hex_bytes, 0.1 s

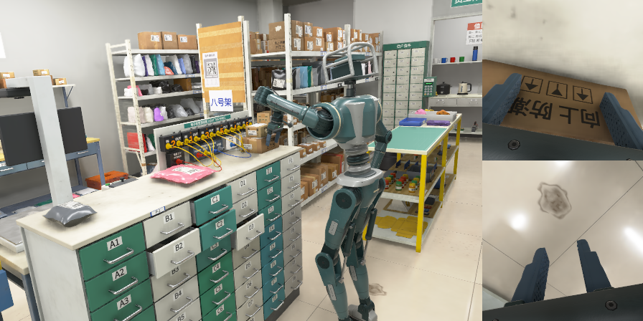R 771 931 2155, 1 100 0, -95 1 -32, 34. L 160 416 2092, -23 96 15, -58 -1 -81, 90. Base. Camera 1515, -1 24 97, 100 6 0

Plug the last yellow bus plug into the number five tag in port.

800800800800800800B1D83B8047E68008008002DA800800800
